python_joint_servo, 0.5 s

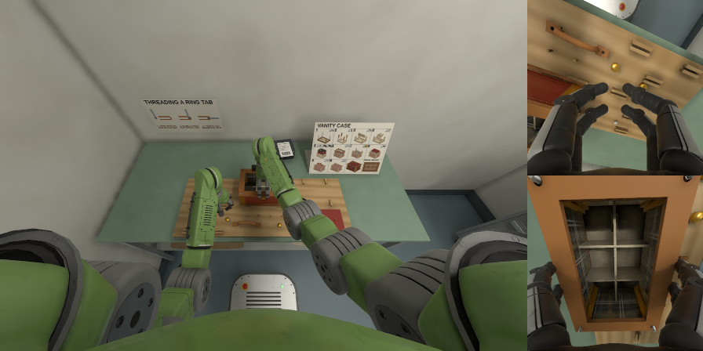R joints -22 32 6 59 140 120 -19, 570 2 127, 0 1 -100, -100 0 0, 126, tips 19 -85 139, 18 86 139, -18 86 139, -18 -86 139. L joints -2 -21 43 86 131 130 64, 434 191 137, 7 2 -100, -34 94 0, 19, tips 18 17 146, 18 -18 147, -18 -18 147, -18 17 146. Torso joints 846. Base. Head 0 56. Camera 105 1 880, 56 0 -83, 0 -100 0
right.servo_j([-0.385, 0.551, 0.112, 1.028, 2.438, 2.086, -0.323])
right.gripper.move(0.126)
right.move_thumb(0.019, -0.085, 0.139)
right.move_index(0.018, 0.086, 0.139)
right.move_middle(-0.018, 0.086, 0.139)
right.move_ring(-0.018, -0.086, 0.139)
left.servo_j([-0.039, -0.373, 0.744, 1.506, 2.291, 2.276, 1.125])
left.gripper.move(0.019)
left.move_thumb(0.018, 0.017, 0.146)
left.move_index(0.018, -0.018, 0.147)
left.move_middle(-0.018, -0.018, 0.147)
left.move_ring(-0.018, 0.017, 0.146)
torso.move(0.846)
base.move(0.000, 0.000, 0.000)
head.move(0.001, 0.978)

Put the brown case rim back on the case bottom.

right.servo_j([-0.386, 0.527, 0.165, 1.066, 2.376, 2.189, -0.382])
right.move_thumb(0.019, -0.091, 0.135)
right.move_index(0.018, 0.092, 0.135)
right.move_middle(-0.018, 0.092, 0.135)
right.move_ring(-0.018, -0.091, 0.135)
left.servo_j([-0.039, -0.380, 0.763, 1.507, 2.273, 2.304, 1.107])
left.move_index(0.018, -0.017, 0.146)
left.move_middle(-0.018, -0.018, 0.146)
head.move(0.003, 0.978)
